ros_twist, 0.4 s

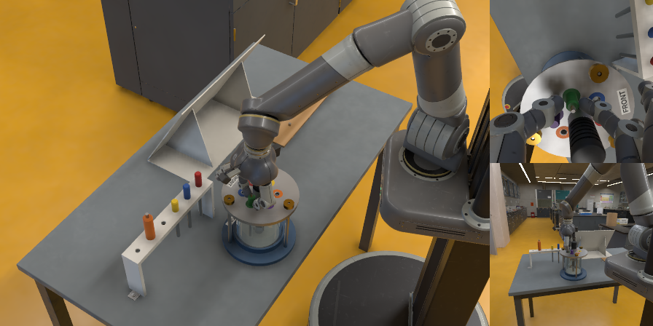R 473 169 209, 6 -5 -100, 72 -69 8, 19, tips 0 -22 176, 30 99 175, 0 20 178, -30 99 175. Base. Camera 291 1197 1431, 13 -67 -73, -98 -19 0

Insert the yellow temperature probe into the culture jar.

twist: {linear: {x: 0.000, y: 0.000, z: 0.000}, angular: {x: 0.00, y: 0.00, z: 0.00}}
gripper: {position: 0.027}
thumb: {thumb_x: 0.000, thumb_y: -0.002, thumb_z: 0.000}
index: {index_x: 0.000, index_y: 0.059, index_z: -0.042}
middle: {middle_x: 0.000, middle_y: 0.006, middle_z: 0.000}
ring: {ring_x: 0.000, ring_y: 0.059, ring_z: -0.041}
cmd_vel: {linear: {x: 0.000, y: 0.000}, angular: {z: 0.000}}
